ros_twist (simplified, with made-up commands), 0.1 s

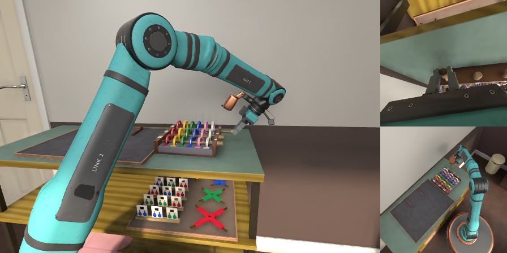R 514 -611 40, 30 54 -79, -93 36 -11, 17. Camera -340 -292 314, 95 -13 -27, -14 -99 -3

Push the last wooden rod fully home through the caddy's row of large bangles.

twist: {linear: {x: 0.009, y: 0.022, z: -0.001}, angular: {x: 0.00, y: 0.00, z: 0.00}}
gripper: {position: 0.000}
